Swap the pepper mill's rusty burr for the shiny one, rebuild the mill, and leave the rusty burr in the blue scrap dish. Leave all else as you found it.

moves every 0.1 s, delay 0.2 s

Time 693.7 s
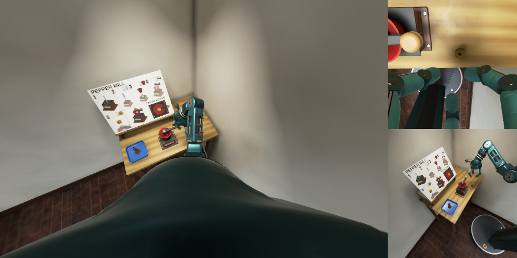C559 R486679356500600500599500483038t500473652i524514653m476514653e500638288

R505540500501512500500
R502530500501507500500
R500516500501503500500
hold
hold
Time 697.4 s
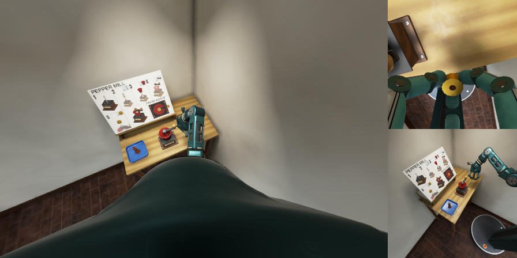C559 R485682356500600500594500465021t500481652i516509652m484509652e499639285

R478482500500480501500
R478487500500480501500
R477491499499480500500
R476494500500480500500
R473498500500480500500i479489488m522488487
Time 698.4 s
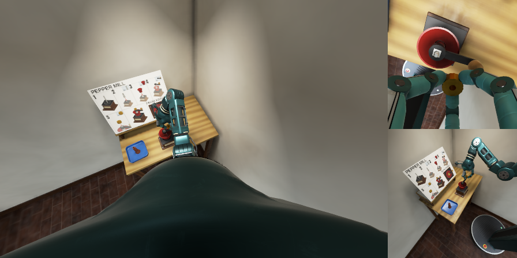C559 R459668355500600500596500530021t500481652i516509652m484509652e488631299

R495507500i479490488m522488487
Ri479490488m522488487
R501500499500500501500i479490488m522488487
Ri479490488m522488487
Ri479490488m522488487
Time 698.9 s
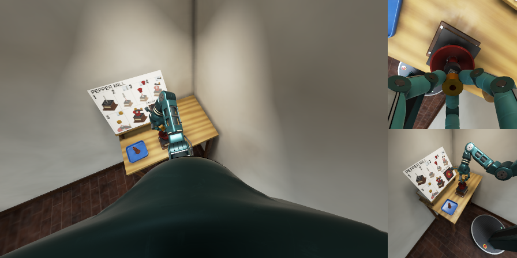C559 R452673355500600500592500539021t500481652i516509652m484509652e484629300

Ri479490488m522489487
R500502500501500499500i479490488m522489487
R500503500502500499500i479490488m522489487
R500502498505500501500i479490488m522489487
R501501497508500503500i479490488m522489487
R501502497509500504500i479490488m522489487
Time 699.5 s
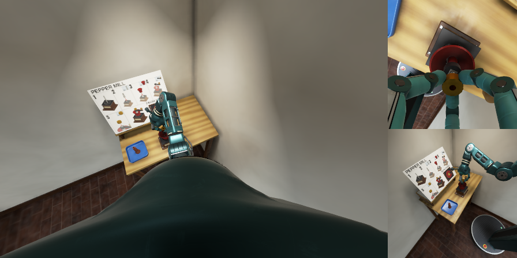C559 R452674355500600501592499539021t500481652i516509652m484509652e484630299

R501503498507500503500i479491488m522489487
R501503499504500502500i479491488m522489487
R501503500i478491488m522489487
R500502501500503500500i478491488m522489487
R499502502499506500500i478491488m522489487
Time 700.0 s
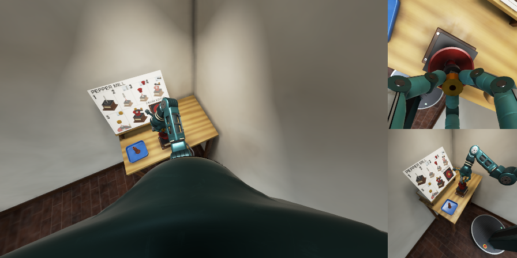C559 R452675355495599513592499539021t500481652i516509652m484509652e487635292

R499501502498508500500i478491488m522489487
R499500502497509500500i478491488m522489487
R499500501495510499500i478491488m522489487
R499501501494510498500i479491488m522489487
R499502501493509498500i478491488m522489487
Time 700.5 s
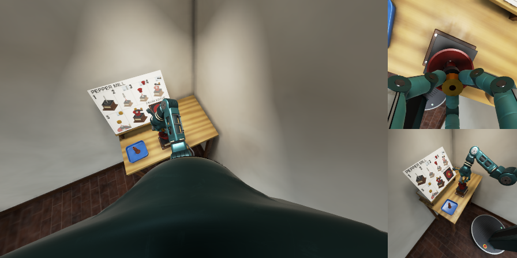C559 R452676355497599511596500530020t500481652i516509652m484510652e486635292

R500502501493508498500i478491488m522489487
R500502500496506498500i478491488m522489487
R500501499499506499500i478491488m522489487
R500502499500522501500i478491488m522489487
R500502499500541501500i478491488m522489487
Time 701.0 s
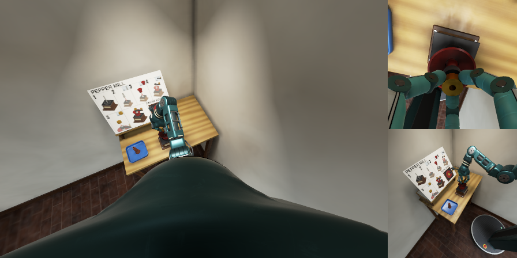C559 R452677355501600500599499514020t500481652i516509652m484509652e485633295

R500501499500551501500i478492488m522489487
R500502499500553501500i478492488m522489487
R500502499500554500500i478492488m522489487
R500501499500550500500i478492488m522489487
R499501499501532500500i478492488m522489487
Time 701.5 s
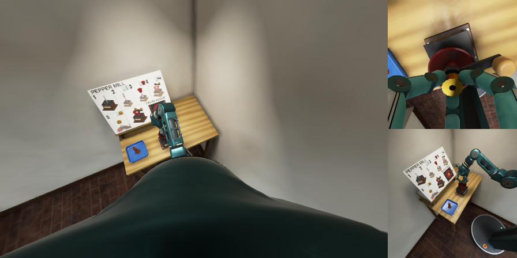C559 R452677356500600499582500442020t500481652i516509652m484509652e485639285

R499501499501513500500i478492488m522489487
Ri478492488m522489487
Ri478492488m522489487
Rt500510495i483494492m517492491
R499500499t500504499i494498498m506497498
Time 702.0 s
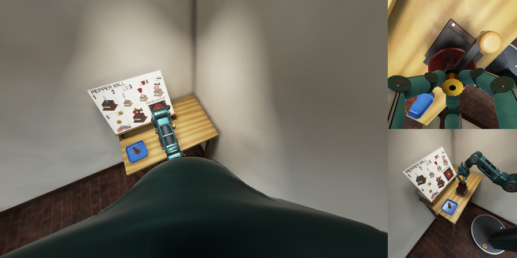C559 R451677356499600500554501416020t500481652i516509652m484509652e484640282

R499499500500499500500t500499500i501500500m499500500
R500499500500495500500t500499500m499501500
R500500500500489500500t500498500i501501500m498501500
R500500500500477500500t500498499i501501499
R500500500500467500500t500494500i505503500m495503500
R500499501500462500500t500489500i511506499m490506500
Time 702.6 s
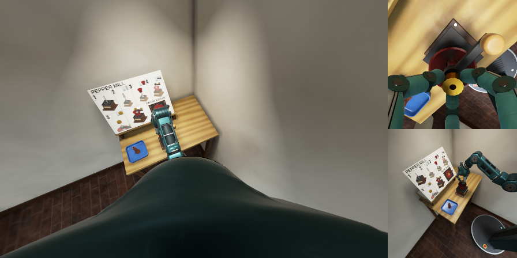C559 R452677355500600500563500422026t500479652i518511653m482511653e485639282

R501500501500461500500i510506500
R501500501500461500500i506504500
R502500502500463500500
R506498508500476500500
R510497514
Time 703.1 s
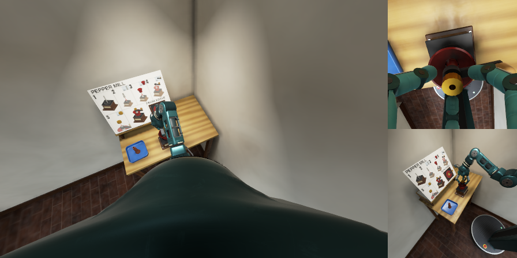C559 R452677356500600500599500485048t500467652i528516652m472516653e486635291

R503497518
R494499517
R488500508500500500500
R488500498
R487500493
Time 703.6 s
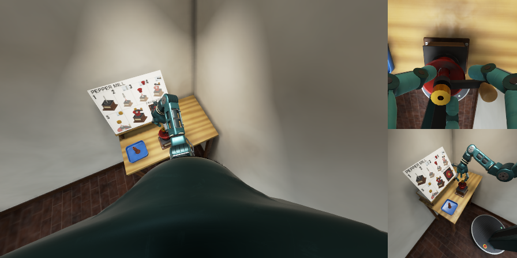C559 R452676362500600500600500494051t500467652i528516652m469518653e485631298

R485500493m506497498
R483500497m508495498
R484500500m510494497
R486499504m511494497
R491499503m512493497
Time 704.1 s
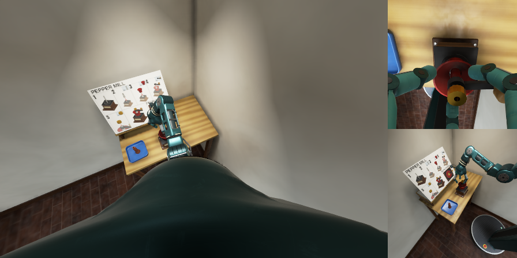C559 R447676360500600500600500494054t500467652i528516652m465520654e483631298

R501499493
R512500483m507496498
R526501491
R533500508m498501501
R520500519m496502501
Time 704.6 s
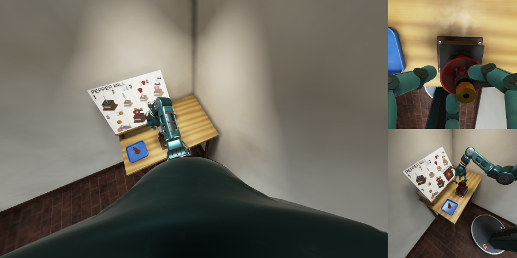C559 R447676356500600500600500494045t500467652i528516652m477513650e483633294

R500501520m496502501
R489501510m496502501
R487500498
R486499491
R484500491
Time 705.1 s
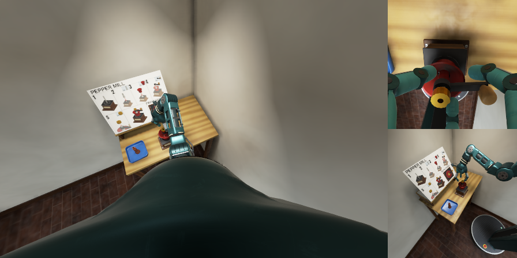C559 R452676362500600500600500494051t500467652i528516652m469518653e485630298

R483500496m507496499
R483500501m508495499
R486500504m510494498
R491500503m511494498
R501500492
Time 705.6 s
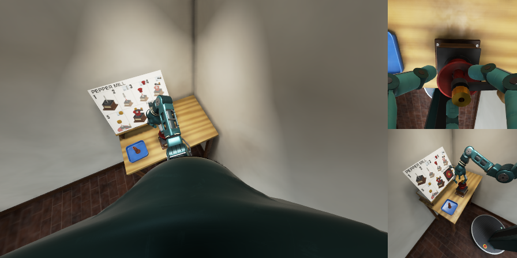C559 R445676360500600500600500494053t500467652i528516652m466520654e483631298

R510500482m508495498
R520502484
R523503494m498501500
R516502500m495503501
hold
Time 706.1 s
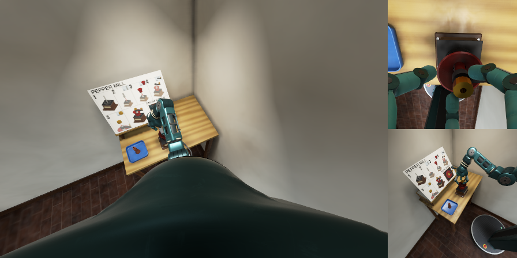C559 R450677356500600501600500494045t500467652i528516652m477514651e485635293

R500501501
hold
R500500500
R506498506
R510497514
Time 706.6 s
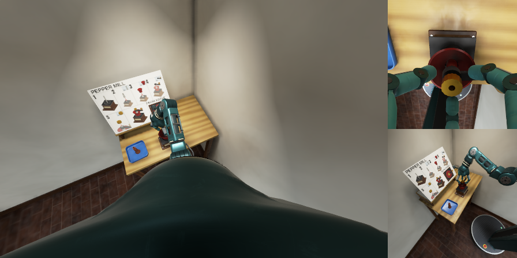C559 R452677356500600500600500494049t500467652i528516652m472516652e486635292

R503498519
R493499517
R488500508
R489499498
R487500493
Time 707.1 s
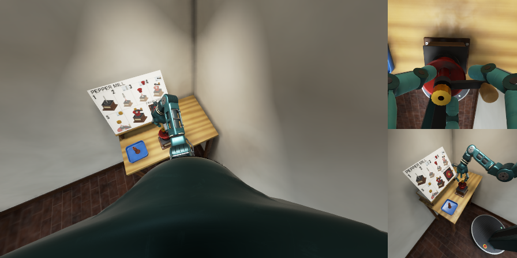C559 R452676362500600500600500494051t500467652i528516652m469518653e485631298

R484500493m506496499
R483500497m508495498
R484500501m510494498
R487500504m511494497
R491500503m511494497
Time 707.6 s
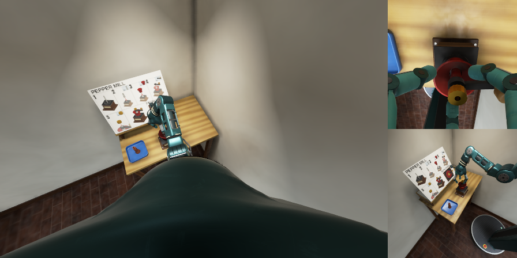C559 R447676360500600500600500494054t500467652i528516652m465520654e483631298

R501500492m510494497
R512500483
R526500491m503498500
R532500508m497502501
R519500519m495503501
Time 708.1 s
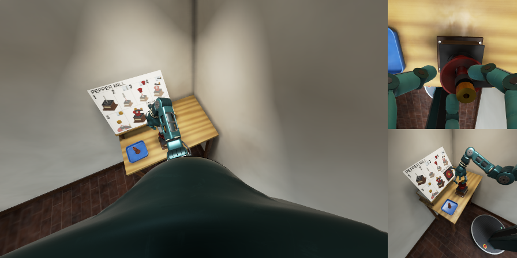C559 R447676356500600500600500494045t500467652i528516652m477513650e483633294

R500500519m495503501
R489500510m497502501
R487500498
R486500491
R484500491
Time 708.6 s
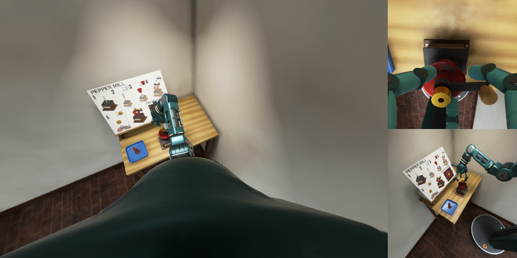C559 R452676362500600500600500494052t500467652i528516652m467519653e485631298

R483501496m507496499
R484501501m509495498
R487500504m510494498
R491500503m510494498
R500499492m510494497
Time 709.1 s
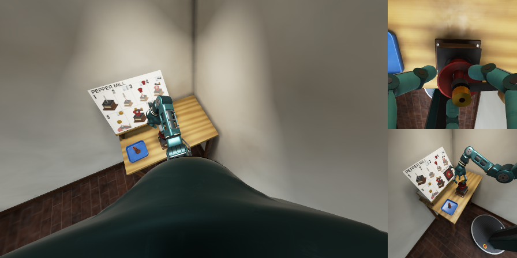C559 R445676360500600500600500494053t500467652i528516652m467519653e483631297

R511499483
R526500491m503498499
R533501508m497502501
R520501519m495503501
R499501519m495503501
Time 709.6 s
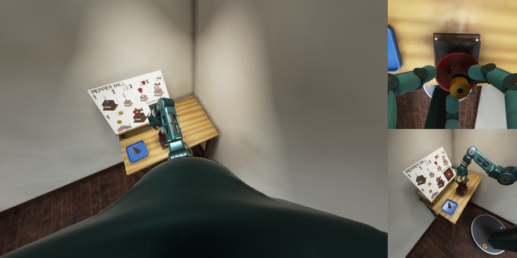C559 R452676358500600501600500493046t500467652i528516652m476514651e486634295

R489500509m497502501
R487500498
R486500492
R484500492m505497499
R483500496m508496499
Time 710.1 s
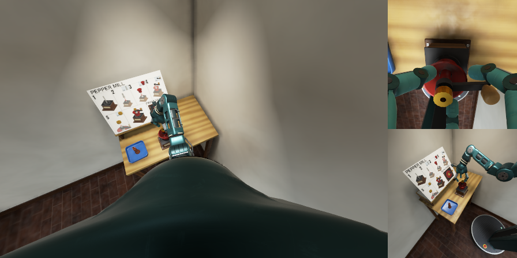C559 R450676361500600500600500494054t500467652i528516652m465520653e484631298

R484501501m509495498
R486500504m510494498
R490500503m511494497
R500499492m510494497
R511500481m508496498
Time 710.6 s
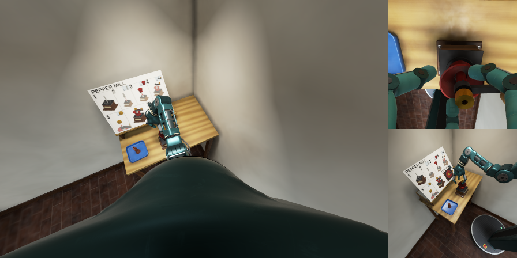C559 R444677360500600500600500494051t500467652i528516652m468518653e482631298

R520502483
R523503494m497502501
R516502501m495503501
Rm494503501
Rm496502501
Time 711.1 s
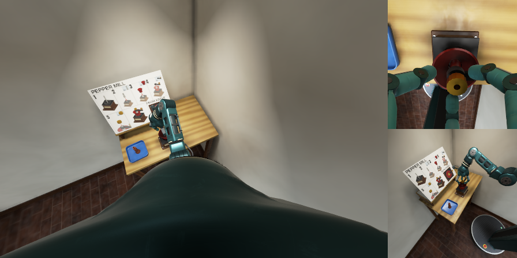C559 R451677356500600501600500493045t500467652i528516652m476514651e485635293

hold
R499500499
hold
R500500499
R500500499
